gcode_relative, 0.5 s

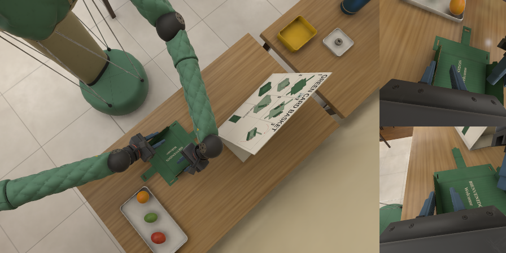R 685 -228 834, 31 72 -62, 94 -33 10, 35. L 838 -277 834, -27 -55 -79, -94 31 10, 36. Camera 847 -243 1759, -7 14 -99, 87 50 0

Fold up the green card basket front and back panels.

T1 G91 G1 X26.2 Y-8.4 Z-16.8 A0.0 B0.0 C0.0 S35.1
T2 G91 G1 X-26.1 Y9.5 Z-16.9 A0.0 B0.0 C0.0 S35.4
